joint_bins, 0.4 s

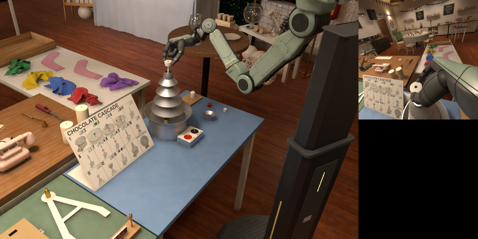R joints -12 26 102 42 -91 17, 609 313 422, -31 61 -73, 90 44 -1, 17, tips 20 30 148, 20 79 150, 8 54 76, -13 52 67. Torso joints 828. Base. Camera -770 996 1113, 73 -40 -56, -46 -89 3

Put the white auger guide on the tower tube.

128 124 124 128 134 122 4 128 128 128 128 128 128 128 128 128 128 128 128 128 128 128 128
